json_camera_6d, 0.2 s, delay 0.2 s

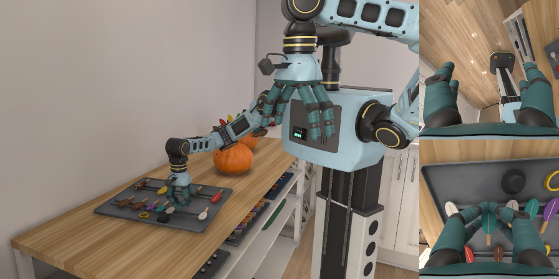R -109 242 1197, 2 97 23, -93 -7 37, 0, tips 19 -5 129, 19 5 130, -19 18 130, -19 -20 130. L 164 -27 617, 1 97 25, -53 -21 82, 112, tips 19 66 131, 19 -66 131, -19 -66 131, -19 66 131. Base. Camera 587, -1 -97 -25
{"right": {"position": [-0.109, 0.242, 1.197], "rotation": [-0.378, 0.223, -0.899, -0.926, -0.069, 0.372], "gripper": 0.000, "thumb": [0.019, -0.005, 0.129], "index": [0.019, 0.005, 0.130], "middle": [-0.019, 0.018, 0.130], "ring": [-0.019, -0.020, 0.130]}, "left": {"position": [0.164, -0.027, 0.617], "rotation": [-0.850, 0.143, -0.507, -0.527, -0.209, 0.824], "gripper": 0.112, "thumb": [0.019, 0.066, 0.131], "index": [0.019, -0.066, 0.131], "middle": [-0.019, -0.066, 0.131], "ring": [-0.019, 0.066, 0.131]}, "base": [0.000, 0.000, 0.000]}

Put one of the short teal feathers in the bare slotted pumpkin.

{"right": {"position": [-0.085, 0.193, 1.271], "rotation": [-0.626, 0.116, -0.771, -0.773, 0.029, 0.633], "gripper": 0.000, "thumb": [0.019, 0.011, 0.120], "index": [0.019, -0.021, 0.113], "middle": [-0.019, -0.011, 0.115], "ring": [-0.019, 0.009, 0.116]}, "left": {"position": [0.165, -0.028, 0.619], "rotation": [-0.850, 0.142, -0.507, -0.526, -0.209, 0.824], "gripper": 0.112, "thumb": [0.019, 0.066, 0.131], "index": [0.019, -0.066, 0.131], "middle": [-0.019, -0.066, 0.131], "ring": [-0.019, 0.066, 0.131]}, "base": [0.000, 0.000, 0.000]}
